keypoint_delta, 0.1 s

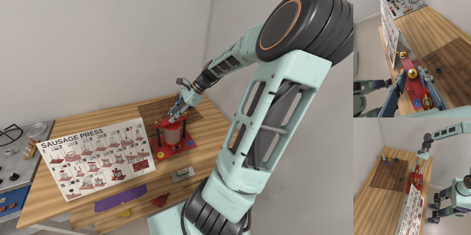R -21 469 488, -59 80 -10, -16 0 99, 39. Base. Camera 709, 0 70 71, 100 0 0

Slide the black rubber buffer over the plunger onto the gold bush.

R500494500500500500500500500 B500500500
